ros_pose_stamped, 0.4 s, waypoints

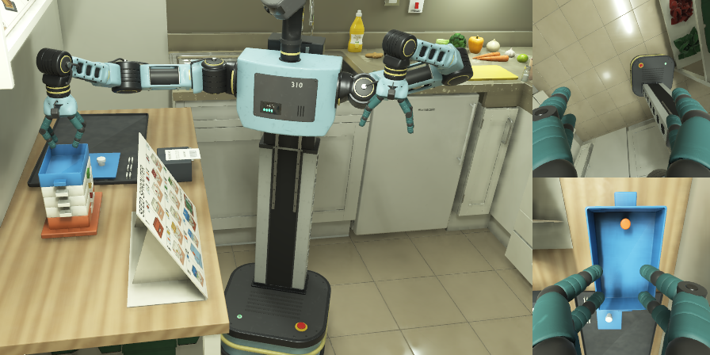R 460 -557 251, 1 -1 -100, 35 -94 2, 42, tips 19 -29 131, 19 29 131, -19 29 131, -19 -29 131. L 261 310 325, 0 0 -100, -8 -100 0, 112, tips 19 66 131, 19 -66 131, -19 -66 131, -19 66 131. Base. Camera 1714 212 927, -86 -14 -49, -18 98 4
right_pose: {position: {x: 0.4596, y: -0.5573, z: 0.2509}, orientation: {x: 0.984, y: 0.178, z: 0.006, w: 0.008}}
right_gripper: {position: 0.0416}
right_thumb: {thumb_x: 0.0188, thumb_y: -0.0286, thumb_z: 0.1310}
right_index: {index_x: 0.0186, index_y: 0.0292, index_z: 0.1312}
right_middle: {middle_x: -0.0186, middle_y: 0.0292, middle_z: 0.1312}
right_ring: {ring_x: -0.0186, ring_y: -0.0291, ring_z: 0.1311}
left_pose: {position: {x: 0.2609, y: 0.3095, z: 0.3247}, orientation: {x: 0.999, y: -0.040, z: -0.002, w: 0.000}}
left_gripper: {position: 0.1117}
left_thumb: {thumb_x: 0.0186, thumb_y: 0.0661, thumb_z: 0.1310}
left_index: {index_x: 0.0186, index_y: -0.0661, index_z: 0.1310}
left_middle: {middle_x: -0.0186, middle_y: -0.0661, middle_z: 0.1310}
left_ring: {ring_x: -0.0186, ring_y: 0.0661, ring_z: 0.1310}
base: {forward: 0.0000, left: 0.0000, turn_left: 0.000}

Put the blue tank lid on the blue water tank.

right_pose: {position: {x: 0.2968, y: -0.5894, z: 0.2058}, orientation: {x: 0.985, y: 0.172, z: -0.001, w: 0.002}}
right_gripper: {position: 0.0415}
right_thumb: {thumb_x: 0.0189, thumb_y: -0.0287, thumb_z: 0.1310}
right_index: {index_x: 0.0186, index_y: 0.0294, index_z: 0.1311}
right_middle: {middle_x: -0.0186, middle_y: 0.0295, middle_z: 0.1312}
right_ring: {ring_x: -0.0186, ring_y: -0.0294, ring_z: 0.1310}
left_pose: {position: {x: 0.2602, y: 0.3089, z: 0.3250}, orientation: {x: 0.999, y: -0.040, z: -0.002, w: -0.001}}
base: {forward: -0.0001, left: 0.0000, turn_left: 0.000}
